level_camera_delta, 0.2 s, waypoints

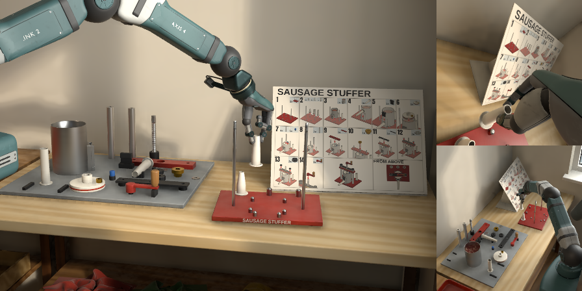R 106 382 1558, -1 100 0, 84 0 54, 6, tips 15 31 124, 16 58 125, 7 45 63. Base. Camera 1391, 0 25 97, 100 -1 0

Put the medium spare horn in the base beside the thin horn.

R531519470500506499494t501514496i502486495m500499501 B500500500
